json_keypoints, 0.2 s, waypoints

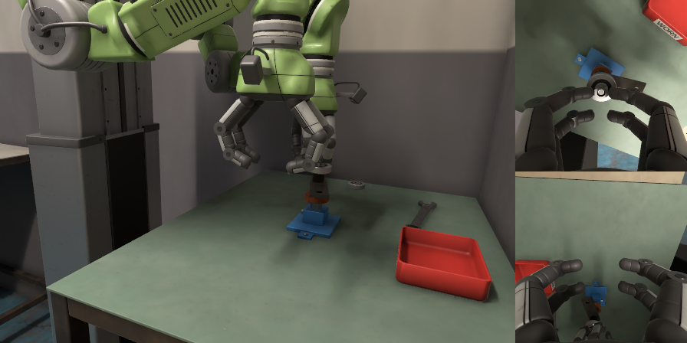R 288 -205 150, 0 0 -100, -99 11 0, 47, tips 18 -31 131, 18 31 130, -18 32 131, -18 -32 131. L 320 -16 121, 0 0 -100, 31 -95 0, 18, tips 19 16 131, 18 -18 131, -18 -17 131, -18 17 131. Base. Camera 373 -645 260, -22 94 -25, 97 24 3
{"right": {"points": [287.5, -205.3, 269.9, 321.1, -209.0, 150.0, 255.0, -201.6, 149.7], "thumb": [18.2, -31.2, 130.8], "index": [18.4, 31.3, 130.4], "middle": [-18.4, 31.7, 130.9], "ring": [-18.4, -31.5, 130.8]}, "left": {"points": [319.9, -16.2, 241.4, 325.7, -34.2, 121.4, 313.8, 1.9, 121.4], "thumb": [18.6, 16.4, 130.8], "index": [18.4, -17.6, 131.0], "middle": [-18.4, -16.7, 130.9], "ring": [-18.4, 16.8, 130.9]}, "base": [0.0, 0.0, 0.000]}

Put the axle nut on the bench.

{"right": {"points": [287.6, -205.2, 269.8, 321.2, -209.1, 150.0, 255.1, -201.6, 149.7], "thumb": [18.2, -31.9, 131.1], "index": [18.4, 31.2, 130.6], "middle": [-18.4, 31.7, 131.0], "ring": [-18.4, -31.6, 130.9]}, "left": {"points": [320.9, -17.9, 240.8, 327.9, -32.4, 120.8, 313.5, -3.5, 120.8], "thumb": [18.6, 13.7, 130.8], "index": [18.4, -13.7, 130.0], "middle": [-18.4, -12.7, 129.9], "ring": [-18.4, 12.8, 129.8]}, "base": [0.1, 0.0, 0.000]}
